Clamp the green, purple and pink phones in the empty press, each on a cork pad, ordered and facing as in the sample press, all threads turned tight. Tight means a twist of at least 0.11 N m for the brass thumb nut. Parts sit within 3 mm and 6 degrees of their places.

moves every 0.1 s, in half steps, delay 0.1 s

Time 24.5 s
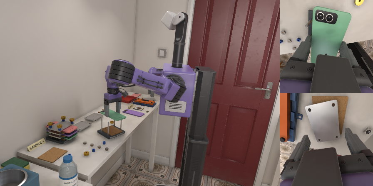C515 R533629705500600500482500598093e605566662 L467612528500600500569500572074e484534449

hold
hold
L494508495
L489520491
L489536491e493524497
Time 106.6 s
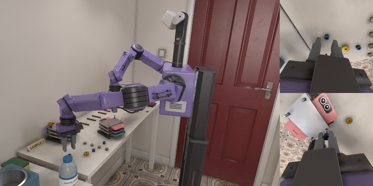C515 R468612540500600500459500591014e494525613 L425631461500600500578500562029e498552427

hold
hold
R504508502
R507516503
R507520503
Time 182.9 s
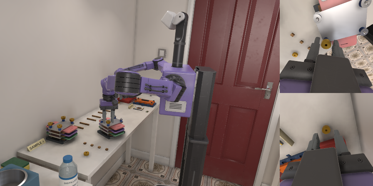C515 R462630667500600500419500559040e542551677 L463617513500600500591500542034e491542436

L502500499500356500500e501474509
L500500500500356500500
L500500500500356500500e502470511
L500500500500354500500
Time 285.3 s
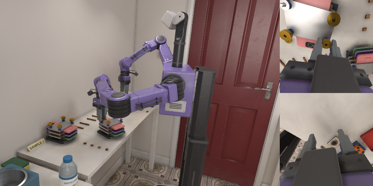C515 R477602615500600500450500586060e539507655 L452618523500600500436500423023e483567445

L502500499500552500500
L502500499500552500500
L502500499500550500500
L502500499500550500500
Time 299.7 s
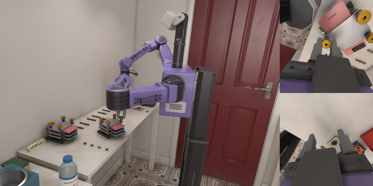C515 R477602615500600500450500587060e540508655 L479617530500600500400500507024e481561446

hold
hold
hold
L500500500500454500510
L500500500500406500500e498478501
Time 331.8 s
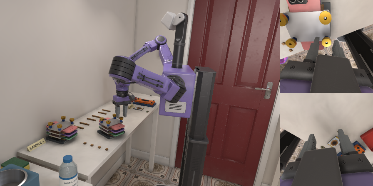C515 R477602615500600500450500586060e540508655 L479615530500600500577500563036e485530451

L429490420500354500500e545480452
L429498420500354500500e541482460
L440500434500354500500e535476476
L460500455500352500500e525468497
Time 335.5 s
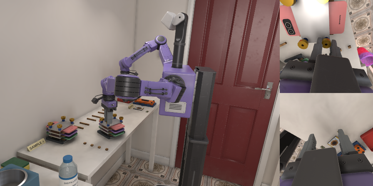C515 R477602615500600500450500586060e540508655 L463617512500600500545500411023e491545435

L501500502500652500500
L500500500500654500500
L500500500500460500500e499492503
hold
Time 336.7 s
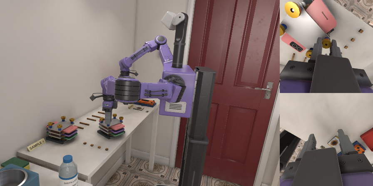C515 R477602615500600500450500586060e539508655 L463617512500600500493500400023e491548435

hold
hold
L500500500500522500500
L500500500500538500500
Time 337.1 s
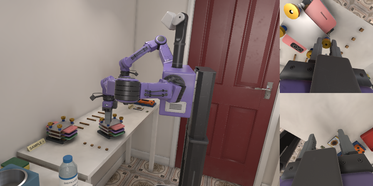C515 R477602615500600500450500586060e539508655 L463617512500600500490500400023e491548435

L500500500500538500500
hold
hold
hold
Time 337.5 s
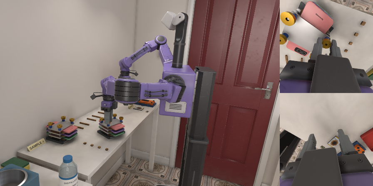C515 R477602615500600500450500586060e539508655 L463617512500600500472500404023e491549435

hold
L500500500500522500500e501512497
L500500500500538500500
L500500500500538500500
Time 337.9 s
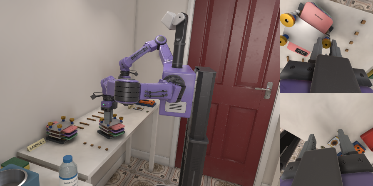C515 R477602615500600500450500586060e539508655 L463617512500600500466500406023e491549434

hold
hold
hold
hold
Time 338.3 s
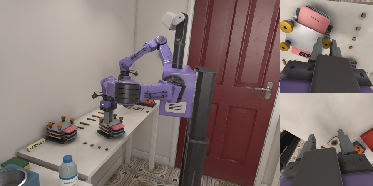C515 R477602615500600500450500586060e540508655 L463617512500600500454500411023e491550434

L500500500500522500500
L500500500500538500500
L500500500500538500500
hold
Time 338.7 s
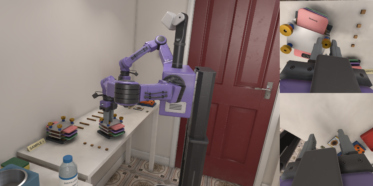C515 R477602615500600500450500586060e540508655 L463617512500600500444500417024e491551434

hold
hold
hold
L501500502500502500512
hold
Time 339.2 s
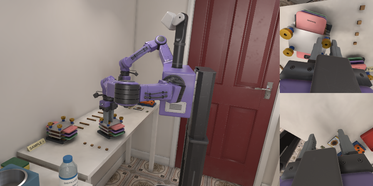C515 R477602615500600500450500586060e540508655 L463617512500600500439500421024e491551434

hold
hold
L500496500
L500480500
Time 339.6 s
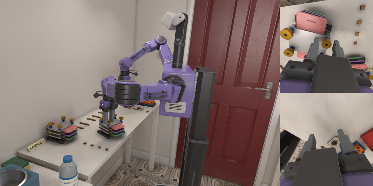C515 R477602615500600500450500586060e540508655 L463617513500600500438500422036e491551434

L502460496500498500524
L509444482500494500500
L520438462500488500500
L536438432500482500500
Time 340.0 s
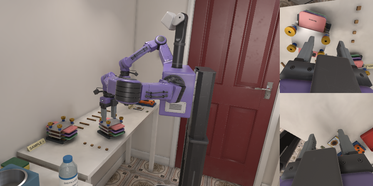C515 R477602615500600500450500586060e540508655 L464611511500600500439500420060e492548433

L551440407500476500500
L559444394499474498500
L557450396499476498500
L548460414499484498500
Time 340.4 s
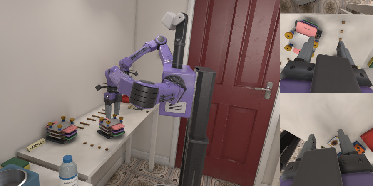C515 R477602615500600500450500586060e540508655 L472601496499600500450500413060e506548422

L535470435
L520482462499496498500
hold
hold
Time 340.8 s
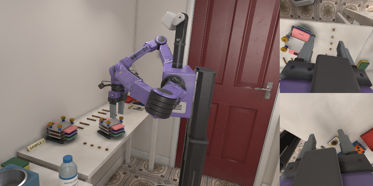C515 R477602615500600500450500586060e540508655 L477596486499600500455500411060e521553415

hold
L502500499
hold
hold
hold
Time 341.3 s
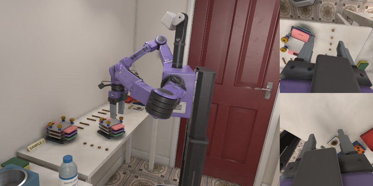C515 R477602615500600500450500586060e540508655 L477596486500600500456500410060e521553415

hold
hold
hold
hold
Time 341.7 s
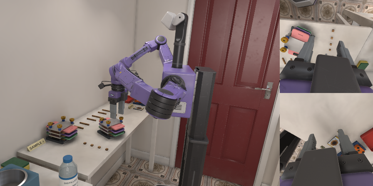C515 R477602615500600500450500586060e540508655 L477596485500600500456500410060e521553415

hold
hold
hold
hold
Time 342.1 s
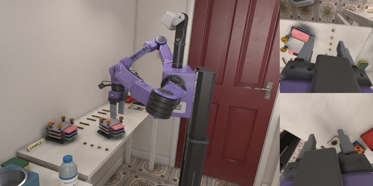C515 R477602615500600500450500586060e540508655 L478596485500600500456500410060e521553415

done
